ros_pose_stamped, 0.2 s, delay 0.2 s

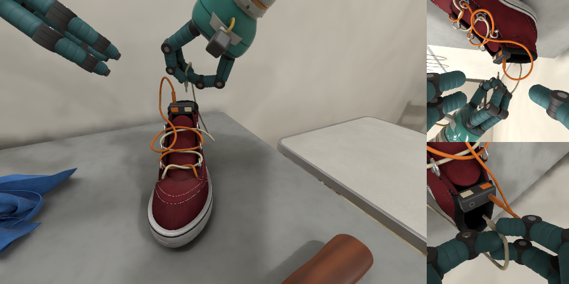R 542 -40 987, 48 51 -72, 5 80 60, 0, tips 0 -4 127, 12 7 130, -12 -1 127. L 492 66 1030, 24 -70 -67, 95 32 -1, 60, tips 0 39 138, 12 -38 138, -12 -38 139. Base. Head -12 30. Camera 197 -19 1058, 85 -18 -50, -21 -98 0
right_pose: {position: {x: 0.5422, y: -0.0400, z: 0.9868}, orientation: {x: 0.103, y: 0.921, z: 0.301, w: 0.225}}
right_gripper: {position: 0.0000}
right_thumb: {thumb_x: 0.0000, thumb_y: -0.0044, thumb_z: 0.1273}
right_index: {index_x: 0.0115, index_y: 0.0066, index_z: 0.1304}
right_middle: {middle_x: -0.0115, middle_y: -0.0007, middle_z: 0.1272}
left_pose: {position: {x: 0.4924, y: 0.0664, z: 1.0297}, orientation: {x: 0.531, y: 0.745, z: -0.237, w: 0.327}}
left_gripper: {position: 0.0595}
left_thumb: {thumb_x: 0.0000, thumb_y: 0.0386, thumb_z: 0.1376}
left_index: {index_x: 0.0115, index_y: -0.0381, index_z: 0.1385}
left_middle: {middle_x: -0.0115, middle_y: -0.0379, middle_z: 0.1386}
base: {forward: 0.0000, left: 0.0000, turn_left: 0.000}
head: {pan: -0.209, tilt: 0.526}

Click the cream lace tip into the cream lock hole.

right_pose: {position: {x: 0.5420, y: -0.0400, z: 0.9742}, orientation: {x: 0.104, y: 0.920, z: 0.304, w: 0.226}}
right_thumb: {thumb_x: 0.0000, thumb_y: 0.0090, thumb_z: 0.1176}
right_index: {index_x: 0.0115, index_y: -0.0084, index_z: 0.1214}
right_middle: {middle_x: -0.0115, middle_y: -0.0081, middle_z: 0.1223}
left_pose: {position: {x: 0.4925, y: 0.0660, z: 1.0299}, orientation: {x: 0.532, y: 0.745, z: -0.237, w: 0.326}}
left_gripper: {position: 0.0600}
left_thumb: {thumb_x: 0.0000, thumb_y: 0.0390, thumb_z: 0.1376}
left_index: {index_x: 0.0115, index_y: -0.0382, index_z: 0.1388}
left_middle: {middle_x: -0.0115, middle_y: -0.0380, middle_z: 0.1391}
